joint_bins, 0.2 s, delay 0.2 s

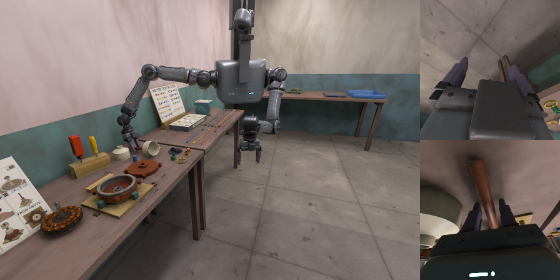R joints 19 105 -100 75 1 47 32, 93 -734 821, 18 28 -94, -84 54 0, 40. L joints 24 -10 -41 89 21 -115 26, 462 -44 874, 0 0 -100, 7 -100 0, 94. Torso joints 414. Base. Camera 1356 -308 1374, -92 7 -38, 8 100 -3

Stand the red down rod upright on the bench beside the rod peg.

128 128 128 128 128 128 128 0 128 128 128 128 128 128 128 255 128 128 128 128
